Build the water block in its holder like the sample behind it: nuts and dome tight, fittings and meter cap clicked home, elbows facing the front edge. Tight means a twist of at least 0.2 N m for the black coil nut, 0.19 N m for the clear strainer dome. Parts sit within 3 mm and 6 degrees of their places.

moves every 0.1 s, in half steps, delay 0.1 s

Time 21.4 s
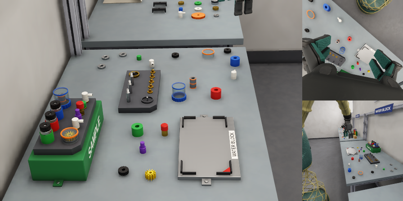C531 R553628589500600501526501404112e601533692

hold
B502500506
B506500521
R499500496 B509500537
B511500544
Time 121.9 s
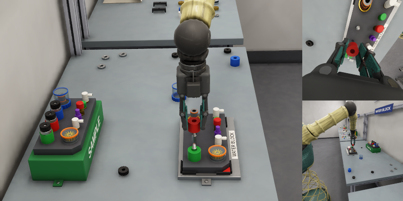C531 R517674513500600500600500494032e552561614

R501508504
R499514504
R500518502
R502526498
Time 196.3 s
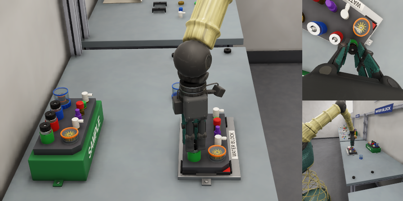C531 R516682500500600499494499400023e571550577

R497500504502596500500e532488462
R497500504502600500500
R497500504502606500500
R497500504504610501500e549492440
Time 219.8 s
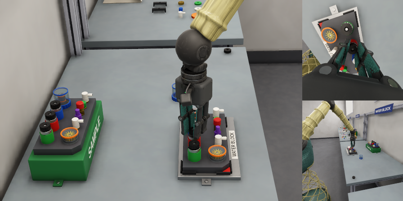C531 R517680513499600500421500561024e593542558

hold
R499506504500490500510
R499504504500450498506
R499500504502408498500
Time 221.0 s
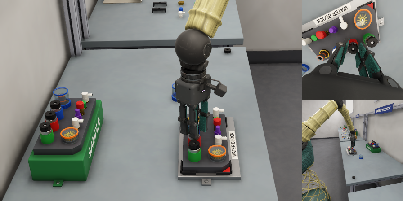C531 R517680513500600500451500413030e571545587

R502500500500390500500e453528560
R502500498498390500500
R500500500498392500500
R500500500500392500500e461538551
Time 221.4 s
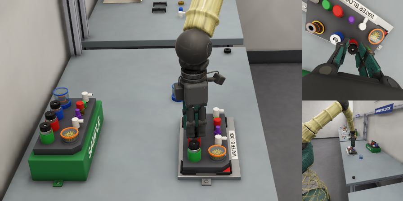C531 R517680513500600500532500405030e561551599

R502500498500390500500
R500500498500390500500
R500500500500390502500e467540542
R502500500500390502500
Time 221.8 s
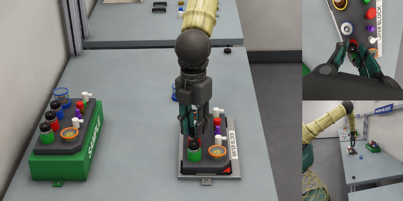C531 R517680513500600500591500459030e554560609

R500500500498390500500
R500500498500390500500e473544533
R500500500500392500500
R500500500500392500500
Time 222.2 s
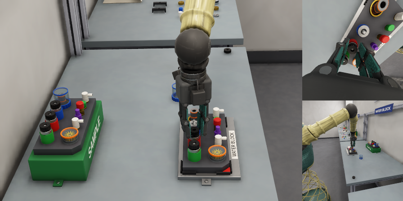C531 R517680513500600500591500541030e548569616

R502500498500392500500e481538523
R502500498500394502500
R500502500500396500500e486536522
R500500500500396500500
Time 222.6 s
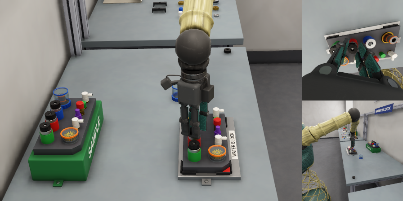C531 R517680513499600500534500594030e545576621

R500500500500396500500e488530518
R500498498500400500489
R502502498500466500500e505484493
R500500500500550500500
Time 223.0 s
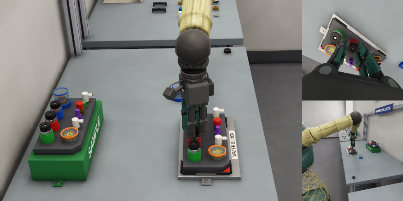C531 R517680513500600501464500593024e543579622

R502500500500596500500
R502500500500606500500
R500500500500608500494
R502500500500610500500e519464475
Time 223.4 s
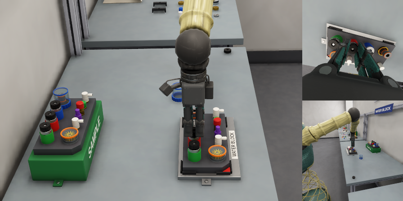C531 R517680513500600500531500595024e548570617

R502500500500612500500
R502500500500612498500
R502500500500610498500e525462466
R502502500502610498500
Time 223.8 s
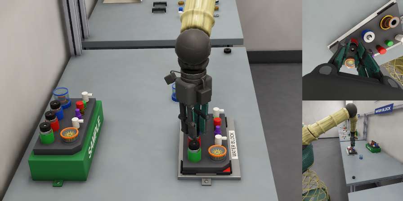C531 R517680513500600499592500540023e553561611

R502502500502610498500e531462459
R502502502502610498500
R502502502502612498500
R502502502502612498500e536464450
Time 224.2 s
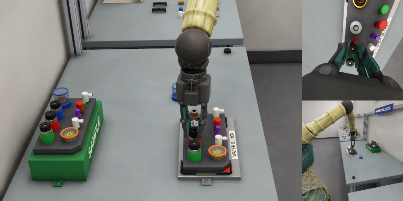C531 R517680513500600499591500459023e560553601

R502502502502610498500
R502502502500610498500
R502502502502610498500e544472443
R502502502502610498500
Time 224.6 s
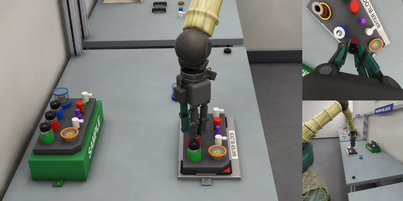C531 R517680513500600499530499405023e569546590

R502502502502612498500
R502502502502612500500e548482434
R500502502502606500500e536488450
R500502502502598498500
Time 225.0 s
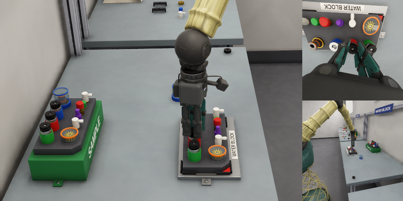C531 R517680513499600499450499414023e578542578

R499502504502596498500
R500502502502602498500e544498442
R499502504504608501500
R499502504502610498500
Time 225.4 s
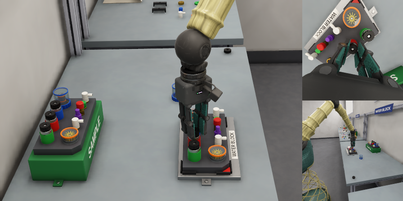C531 R517680513500600499404499472023e588541566

R499502504502608498500e542508443
R499502504502600498500e525506464
R499502504502592500500e509504485
R499502504502562500500
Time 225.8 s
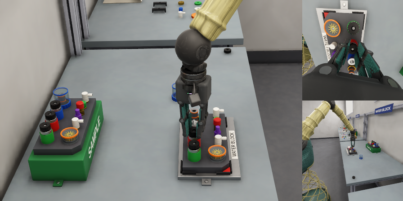C531 R517680513500600499412500548023e593542558

R499502504502524498500
hold
hold
R500500500500500500500
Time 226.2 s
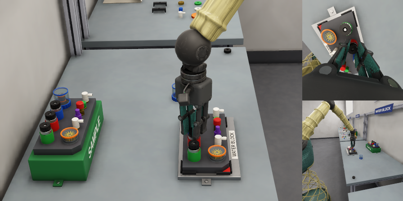C531 R517680513500600500423500564023e594542557

hold
hold
hold
R500500500500500500500
hold
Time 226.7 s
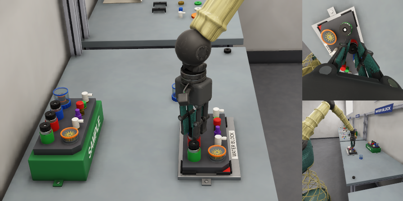C531 R517680513500600499424500565023e594542557

hold
hold
R500500502502450500510
R499502504502404500507
R499502504500390500500e448494567
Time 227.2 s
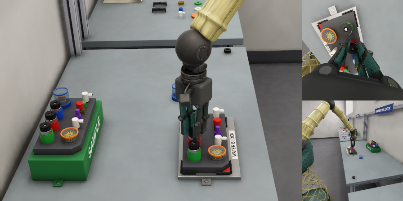C531 R517681513499600501410499544028e590541562

R502500500498390500500
R502498498498390500500
R502498498500390500500
R500500498500390500500e448514565
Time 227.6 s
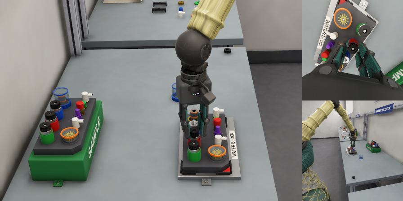C531 R517681513499600500407499463030e580541576

R500500500500390500500
R500500500500392500500
R502500498500392500500e451526562
R502500498500390500500
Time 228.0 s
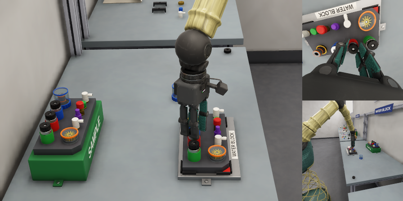C531 R517681513499600500465500406031e569546589

R498500500500390500500
R500500500500390500500e457536555
R502498498500392500500
R502500500500392500500
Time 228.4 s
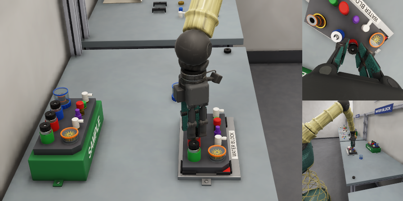C531 R517681513499600500546500411031e560553601

R500500500500390500500e462542548
R500500500500390500500
R500500500498390500500
R502500498498390500500e470542537
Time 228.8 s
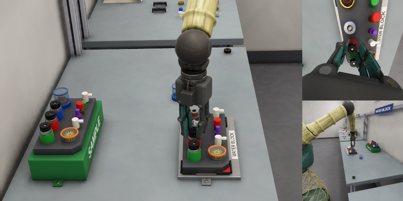C531 R517681513500600500599500484030e553562611

R502500498500390500500
R500500500500392502500e476542530
R500500500500392502500
R500500500500392500500e481540525
